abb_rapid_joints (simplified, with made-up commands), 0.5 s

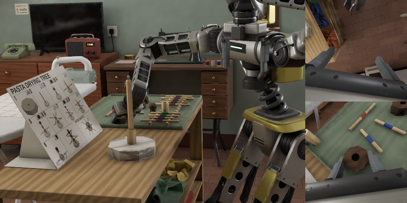R joints 83 47 -114 101 -132 103 144, 437 -378 823, 11 -76 -64, -99 -15 0, 57. L joints 5 117 22 115 -53 101 -122, 300 345 1135, 0 0 -100, -42 91 0, 110. Torso joints 379. Base. Camera 1076 1549 1391, -37 -90 -24, -92 39 -4
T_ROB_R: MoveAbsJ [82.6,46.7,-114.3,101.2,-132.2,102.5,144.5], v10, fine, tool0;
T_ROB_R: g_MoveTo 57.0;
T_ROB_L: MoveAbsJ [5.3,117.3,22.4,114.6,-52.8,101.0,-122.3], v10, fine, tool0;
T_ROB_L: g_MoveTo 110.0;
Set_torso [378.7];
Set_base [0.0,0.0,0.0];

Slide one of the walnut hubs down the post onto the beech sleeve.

T_ROB_R: MoveAbsJ [90.3,49.7,-112.3,107.6,-126.1,104.4,135.2], v150, fine, tool0;
T_ROB_R: g_MoveTo 47.0;
